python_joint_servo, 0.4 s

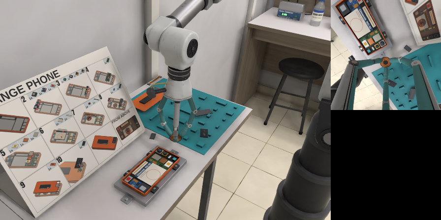R joints 84 14 -108 98 -100 72 -32, 389 68 58, 0 0 -100, 48 -88 0, 25, tips 0 -18 199, 16 9 199, -17 10 199. Torso joints 434. Base. Camera 50 680 626, 43 -70 -56, -84 -54 3
arm.servo_j([1.461, 0.242, -1.891, 1.704, -1.740, 1.249, -0.565])
arm.gripper.move(0.025)
arm.move_thumb(0.000, -0.018, 0.199)
arm.move_index(0.016, 0.009, 0.199)
arm.move_middle(-0.017, 0.010, 0.199)
torso.move(0.434)
base.move(0.000, 0.000, 0.000)

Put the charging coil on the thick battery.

arm.servo_j([1.404, -0.023, -1.851, 1.480, -1.728, 1.280, -0.500])
arm.gripper.move(0.010)
arm.move_thumb(0.000, -0.013, 0.198)
arm.move_index(0.008, 0.005, 0.196)
arm.move_middle(-0.009, 0.005, 0.197)
